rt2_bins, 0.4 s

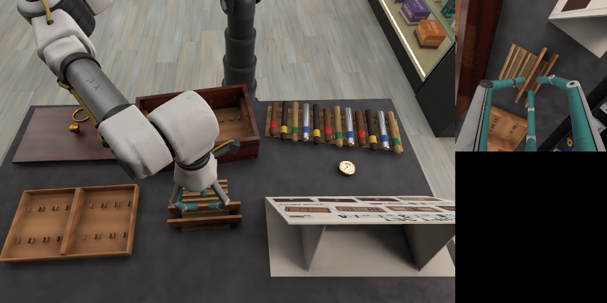R 539 -472 944, -1 -1 -100, 85 -52 0, 29, tips 0 -21 200, 18 10 200, -18 10 199. Base. Camera 775 -543 1541, -45 27 -85, 54 84 -2

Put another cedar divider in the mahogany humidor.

0 127 128 127 129 127 129 213 128 128 128 128 128 128 128 128 128 128 128 128
